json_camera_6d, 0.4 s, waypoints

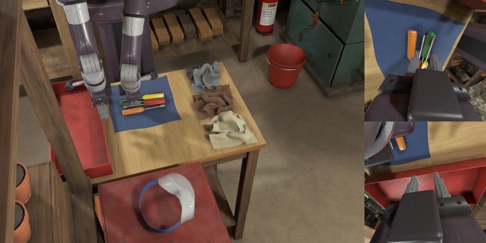R -285 -40 1355, 2 64 76, 25 74 -63, 43. L -192 -91 1462, -8 31 95, -24 -93 29, 31. Base. Camera 1874, -3 -68 -74
{"right": {"position": [-0.285, -0.040, 1.355], "rotation": [0.967, -0.205, 0.149, 0.253, 0.737, -0.627], "gripper": 0.043}, "left": {"position": [-0.192, -0.091, 1.462], "rotation": [-0.968, 0.201, -0.149, -0.237, -0.928, 0.287], "gripper": 0.031}, "base": [0.000, 0.000, 0.000]}

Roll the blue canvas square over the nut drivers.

{"right": {"position": [-0.284, -0.040, 1.356], "rotation": [0.967, -0.205, 0.148, 0.252, 0.736, -0.628], "gripper": 0.043}, "left": {"position": [-0.186, -0.091, 1.459], "rotation": [-0.968, 0.204, -0.146, -0.241, -0.919, 0.312], "gripper": 0.041}, "base": [0.000, 0.000, 0.000]}
